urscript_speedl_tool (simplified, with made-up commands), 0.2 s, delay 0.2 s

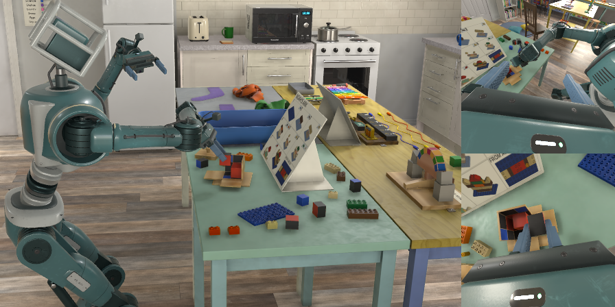R -20 686 1971, 64 77 -6, -11 2 -99, 29. L -297 420 2135, 54 36 -76, -83 9 -54, 110. Base. Camera 797, 0 32 95, 100 -1 0

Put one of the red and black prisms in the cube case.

right: speedl(in_tool([-0.017, -0.007, 0.111, -0.01, 0.00, 0.00]), a=5)
right: rq_move(202)
left: speedl(in_tool([0.000, 0.000, 0.000, 0.00, 0.00, 0.00]), a=5)
left: rq_move(0)
set_base([0.000, 0.000, 0.00])
